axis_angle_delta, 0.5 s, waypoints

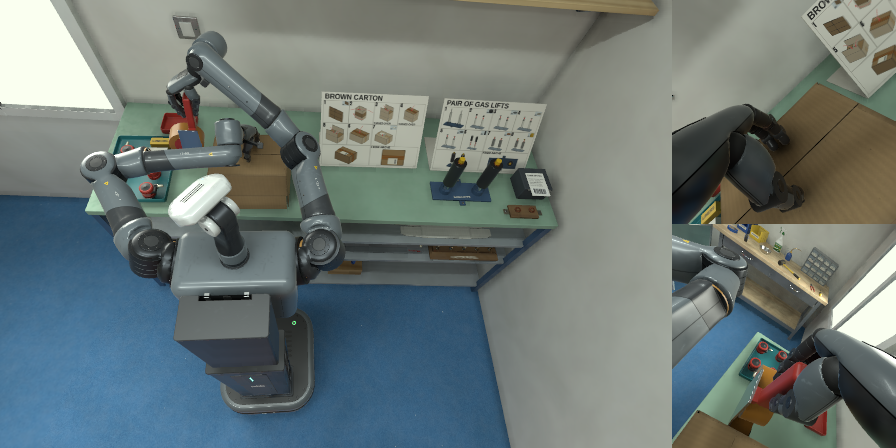R 537 181 1225, -11 -1 -99, 5 100 -1, 16, tips 15 26 124, 24 58 125, 6 61 124, -13 50 119. L 542 14 1049, 0 0 -100, -98 18 0, 58, tips 16 -10 123, 27 -83 124, 6 -86 124, -16 -86 121. Base. Camera -324 -156 2044, 49 -10 -86, -6 -100 8

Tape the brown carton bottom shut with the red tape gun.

right position: 0.1 -0.8 -0.1; rotation: -0.91 0.42 -0.05 2.0; gripper: 0.1; thumb: 0.7 3.5 -1.3; index: -0.2 -2.3 -1.1; middle: 0.0 -1.1 -0.4; ring: 0.0 0.0 0.0
left position: 0.0 0.1 -1.1; rotation: 0.79 0.34 0.51 0.6; gripper: 6.1; thumb: 0.1 0.2 0.0; index: 0.0 -0.3 0.0; middle: 0.0 -0.1 0.0; ring: 0.0 0.0 0.0
base: 0.0 0.0 0.0
